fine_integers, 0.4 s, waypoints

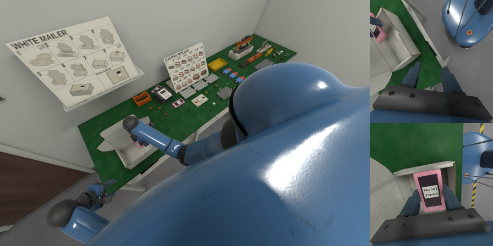R 488 -32 103, 0 -1 -100, -100 -2 0, 55. L 340 219 149, 19 -34 -92, -66 65 -38, 54. Base. Camera 83 -42 852, 39 -32 -86, -63 -77 0
48840,-3248,10258,22402,-21918,20,5541,33990,21940,14914,-11380,28118,-6136,5373,0,0,0

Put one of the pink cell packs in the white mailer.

49366,2492,9803,22424,-21977,-35,5052,33974,21929,14911,-11379,28117,-6145,5373,-18,1,0
